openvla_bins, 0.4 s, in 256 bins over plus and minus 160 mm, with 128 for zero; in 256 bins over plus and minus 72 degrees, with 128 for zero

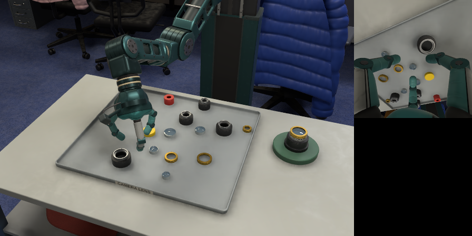R -110 56 1032, 2 80 60, -32 -56 76, 62, tips 0 -39 146, 34 20 146, -34 20 146. Base. Camera 755, -1 -80 -60

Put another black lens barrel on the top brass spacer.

98 146 146 128 133 131 107 128 128 128 128 128 128 128 128 128 128 128 128
